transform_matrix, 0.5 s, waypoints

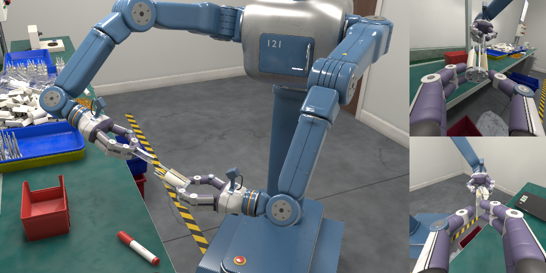R 606 -270 174, 1 93 -37, 100 1 6, 8, tips 0 -14 145, 12 11 147, -12 11 147. L 622 -117 111, 0 -100 0, -100 0 0, 35, tips 0 26 145, 12 -27 147, -12 -25 147. Camera 1336 231 668, -81 -34 -47, -39 92 0
right matrix: -0.062 0.998 0.014 0.606 0.371 0.010 0.929 -0.270 0.927 0.063 -0.371 0.174; gripper: 0.008; thumb: 0.000 -0.014 0.145; index: 0.012 0.011 0.147; middle: -0.012 0.011 0.147
left matrix: 0.004 -1.000 -0.003 0.622 -0.001 0.003 -1.000 -0.117 1.000 0.004 -0.001 0.111; gripper: 0.035; thumb: 0.000 0.026 0.145; index: 0.012 -0.027 0.147; middle: -0.012 -0.025 0.147

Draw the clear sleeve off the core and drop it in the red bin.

right matrix: 0.126 0.956 0.264 0.646 0.435 -0.293 0.852 -0.354 0.892 0.008 -0.452 0.185; gripper: 0.000; thumb: 0.000 -0.010 0.144; index: 0.012 0.008 0.145; middle: -0.012 0.008 0.146
left matrix: 0.004 -1.000 -0.004 0.622 0.000 0.004 -1.000 -0.118 1.000 0.004 0.000 0.111; gripper: 0.020; thumb: 0.000 0.019 0.144; index: 0.012 -0.021 0.146; middle: -0.012 -0.021 0.146
